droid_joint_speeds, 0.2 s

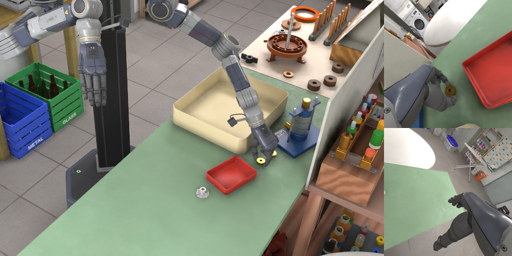R joints 17 99 -61 77 60 -100 52, 573 -55 394, 0 0 -100, 100 0 0, 96, tips 15 -12 123, 21 106 124, 4 106 125, -13 107 122, -28 104 102. L joints 69 57 -82 66 36 -52 36, 559 496 17, 0 0 -100, -86 -52 0, 17, tips 16 -26 125, 16 -69 125, 7 -45 62, -10 -43 56, -22 -42 51. Torso joints 594. Base. Camera 1816 -83 1268, -75 19 -64, 21 98 5

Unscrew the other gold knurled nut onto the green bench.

[0.00, 0.00, 0.00, 0.01, 0.00, 0.00, 0.00, 0.00, 0.000, 0.000, 0.000, 0.000, 0.000, 0.000, 0.000, 0.000, 0.000, 0.000, 0.000, 0.000, 0.000, 0.000, 0.000, 0.01, 0.00, 0.00, 0.03, -0.01, -0.02, 0.01, 0.74, 0.002, 0.033, 0.000, 0.001, -0.028, 0.000, 0.000, 0.001, 0.017, 0.001, 0.006, 0.012, -0.002, 0.005, 0.005, 0.000, 0.000, 0.000, 0.00]
